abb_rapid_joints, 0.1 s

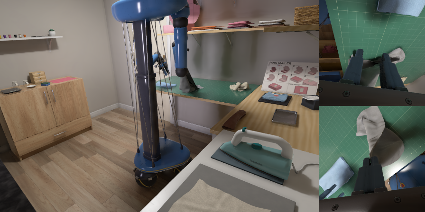R joints -45 -9 143 -22 -110 -112, 358 -52 1085, 50 0 -87, -50 -82 -29, 2. L joints 11 -12 124 27 -103 -95, 387 173 971, 19 -42 -89, 98 0 21, 32. Torso joints 786. Base. Camera -1202 -1094 1380, 70 62 -36, 65 -76 -6
T_ROB_R: MoveAbsJ [-44.6,-9.3,143.0,-22.0,-109.9,-112.2], vmax, fine, tool0;
T_ROB_R: g_MoveTo 2.0;
T_ROB_L: MoveAbsJ [10.9,-12.1,123.6,27.3,-102.9,-95.3], vmax, fine, tool0;
T_ROB_L: g_MoveTo 32.3;
Set_torso [785.7];
Set_base [0.0,0.0,0.0];

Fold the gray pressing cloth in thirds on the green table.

T_ROB_R: MoveAbsJ [-44.8,-9.8,142.8,-22.0,-109.3,-111.8], vmax, fine, tool0;
T_ROB_R: g_MoveTo 5.0;
T_ROB_L: MoveAbsJ [10.9,-12.3,123.0,27.3,-102.2,-95.7], vmax, fine, tool0;
Set_torso [797.6];
Set_base [0.1,0.2,0.0];
